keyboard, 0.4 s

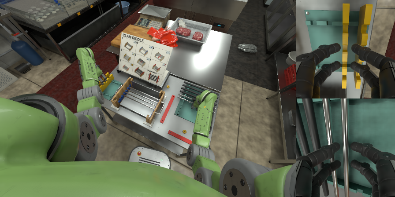R 374 757 385, 17 93 33, -42 37 -83, 17, tips 18 -16 146, 18 17 146, -18 17 146, -18 -17 146. L -379 685 554, 0 100 1, -89 0 45, 17, tips 18 17 146, 18 -17 147, -18 -17 147, -18 17 146. Base. Head 13 60. Camera 785, 0 87 50, 100 0 0

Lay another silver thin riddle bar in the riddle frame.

R> f3 w1 x1
